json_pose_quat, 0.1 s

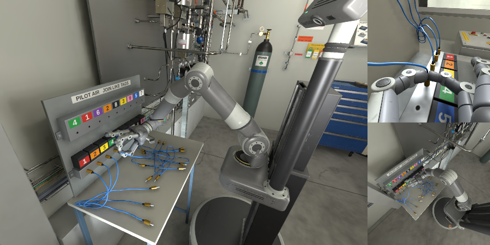R 630 281 853, 14 95 -27, -2 27 96, 0, tips 0 -14 159, 30 98 175, 0 7 161, -30 104 173. Camera 96 750 1353, 36 -82 -45, -90 -43 6
{"arm": {"position": [0.630, 0.281, 0.853], "rotation": [0.063, 0.033, 0.796, 0.601], "gripper": 0.000, "thumb": [0.000, -0.014, 0.159], "index": [0.030, 0.098, 0.175], "middle": [0.000, 0.007, 0.161], "ring": [-0.030, 0.104, 0.173]}}

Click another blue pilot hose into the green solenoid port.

{"arm": {"position": [0.629, 0.280, 0.853], "rotation": [0.065, 0.034, 0.796, 0.601], "gripper": 0.030, "thumb": [0.000, -0.032, 0.160], "index": [0.030, 0.117, 0.163], "middle": [0.000, 0.029, 0.160], "ring": [-0.030, 0.124, 0.157]}}
